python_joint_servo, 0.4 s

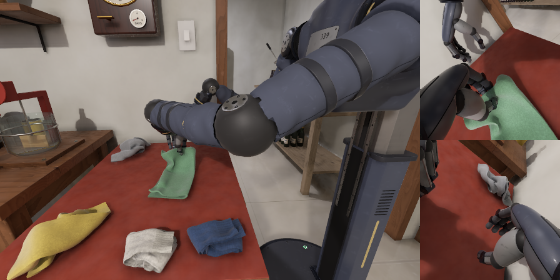R joints 9 26 -7 118 17 -87 22, 502 -277 893, 0 0 -100, 100 -9 0, 44, tips 15 17 125, 21 76 126, 4 76 126, -13 77 122, -28 78 109. L joints 61 11 -75 68 97 -56 -56, 517 -107 875, -2 -16 -99, 14 98 -16, 4, tips 17 -42 121, 21 -61 125, 4 -59 125, -13 -55 122, -27 -57 110. Torso joints 734. Base. Camera 417 548 1161, -1 -94 -35, -100 2 -3
right.servo_j([0.158, 0.460, -0.119, 2.067, 0.290, -1.520, 0.383])
right.gripper.move(0.044)
right.move_thumb(0.015, 0.017, 0.125)
right.move_index(0.021, 0.076, 0.126)
right.move_middle(0.004, 0.076, 0.126)
right.move_ring(-0.013, 0.077, 0.122)
right.move_little(-0.028, 0.078, 0.109)
left.servo_j([1.057, 0.184, -1.312, 1.192, 1.688, -0.979, -0.979])
left.gripper.move(0.004)
left.move_thumb(0.017, -0.042, 0.121)
left.move_index(0.021, -0.061, 0.125)
left.move_middle(0.004, -0.059, 0.125)
left.move_ring(-0.013, -0.055, 0.122)
left.move_little(-0.027, -0.057, 0.110)
torso.move(0.734)
base.move(0.000, 0.000, 0.000)

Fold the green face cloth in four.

right.servo_j([0.159, 0.460, -0.120, 2.067, 0.289, -1.521, 0.383])
left.servo_j([0.996, 0.311, -1.205, 1.257, 1.844, -0.991, -1.141])
left.gripper.move(0.000)
left.move_thumb(0.017, -0.053, 0.117)
left.move_index(0.020, -0.049, 0.121)
left.move_middle(0.004, -0.055, 0.123)
